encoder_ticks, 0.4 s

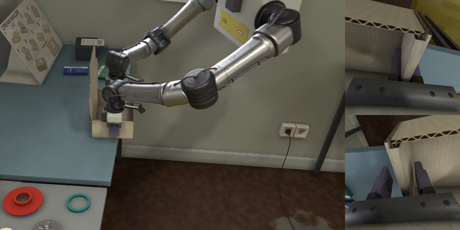R joints 33 19 -45 87 34 -104 60, 508 -150 39, -3 -8 -100, 33 94 -9, 44. L joints 65 15 -93 63 72 -72 33, 588 76 34, 1 0 -100, 34 94 0, 9. Torso joints 396. Base. Camera 956 1243 965, -38 -73 -57, -91 40 10
2428,2267,1536,3042,2432,870,2735,44,2793,2215,992,2769,2865,1234,2419,9,396,0,0,2048

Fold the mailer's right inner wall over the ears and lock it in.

2343,2157,1718,3043,2243,803,2590,44,2793,2217,993,2770,2866,1234,2419,8,396,0,0,2048
